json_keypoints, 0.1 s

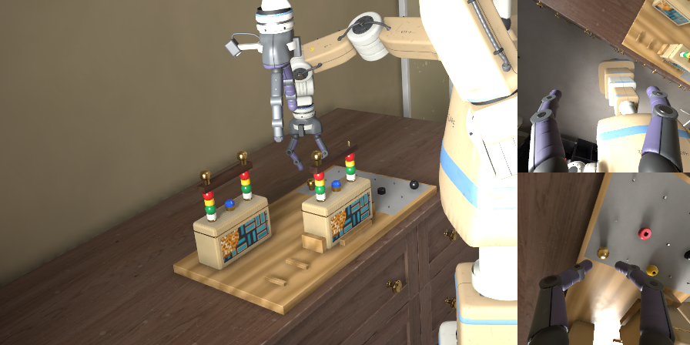R 457 -514 95, -1 1 -100, -99 17 1, 34, tips 0 -25 146, 0 25 146. L 375 164 474, 0 0 -100, 0 -100 0, 126, tips 0 75 146, 0 -74 147. Base. Camera 158 1274 858, 22 -89 -39, -97 -19 -12
{"right": {"points": [458.4, -514.3, 214.7, 484.1, -518.1, 94.5, 430.9, -509.1, 94.9], "thumb": [0.0, -25.5, 145.5], "index": [0.0, 25.1, 146.3]}, "left": {"points": [375.3, 164.0, 594.4, 375.2, 91.1, 474.3, 375.2, 237.2, 474.5], "thumb": [0.0, 74.6, 146.0], "index": [0.0, -74.0, 146.6]}, "base": [0.0, 0.0, 0.000]}

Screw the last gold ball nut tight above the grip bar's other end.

{"right": {"points": [459.4, -516.6, 212.5, 486.0, -520.6, 92.4, 432.6, -512.8, 92.5], "thumb": [0.0, -26.0, 145.4], "index": [0.0, 24.8, 146.1]}, "left": {"points": [375.2, 164.2, 594.1, 374.9, 91.3, 474.0, 374.8, 237.4, 474.2]}, "base": [0.1, 0.1, 0.000]}
